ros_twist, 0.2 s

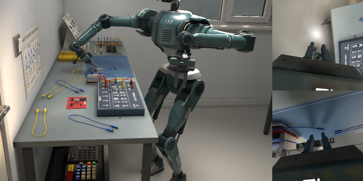R 329 -403 45, -62 35 -70, -48 -88 -1, 26. L 385 434 185, 12 9 -99, 57 -82 -1, 26. Base. Camera 1304 1274 628, -58 -73 -36, -79 61 4

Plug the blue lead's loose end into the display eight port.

right_twist: {linear: {x: -0.003, y: -0.001, z: -0.010}, angular: {x: -0.01, y: 0.04, z: -0.01}}
right_gripper: {position: 0.026}
left_twist: {linear: {x: 0.000, y: 0.000, z: 0.000}, angular: {x: 0.00, y: 0.00, z: 0.00}}
left_gripper: {position: 0.026}
cmd_vel: {linear: {x: 0.000, y: 0.000}, angular: {z: 0.00}}
